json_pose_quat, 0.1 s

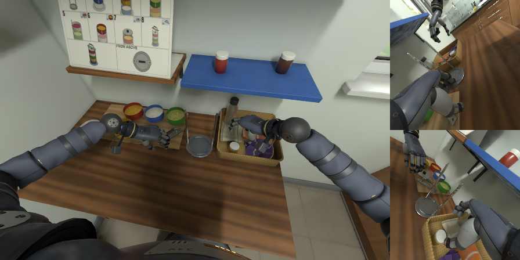R 511 -118 193, 14 13 -98, 70 69 19, 65, tips 15 7 124, 23 87 125, 7 87 125, -10 40 66, -22 39 59. L 458 218 113, 6 -17 -98, -29 94 -18, 40, tips 15 -20 125, 21 -75 125, 4 -75 125, -13 -75 122, -28 -77 109. Base. Head 8 52. Camera 124 10 698, 61 9 -79, 14 -99 0
{"right": {"position": [0.511, -0.118, 0.193], "rotation": [0.039, 0.385, 0.918, 0.089], "gripper": 0.065, "thumb": [0.015, 0.007, 0.124], "index": [0.023, 0.087, 0.125], "middle": [0.007, 0.087, 0.125], "ring": [-0.010, 0.040, 0.066], "little": [-0.022, 0.039, 0.059]}, "left": {"position": [0.458, 0.218, 0.113], "rotation": [0.015, -0.149, 0.985, -0.088], "gripper": 0.040, "thumb": [0.015, -0.020, 0.125], "index": [0.021, -0.075, 0.125], "middle": [0.004, -0.075, 0.125], "ring": [-0.013, -0.075, 0.122], "little": [-0.028, -0.077, 0.109]}, "base": [0.000, 0.000, 0.000], "head": [0.140, 0.908]}

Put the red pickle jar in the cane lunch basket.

{"right": {"position": [0.499, -0.119, 0.216], "rotation": [0.053, 0.408, 0.903, 0.119], "middle": [0.007, 0.086, 0.125], "little": [-0.021, 0.039, 0.059]}, "head": [0.142, 0.908]}
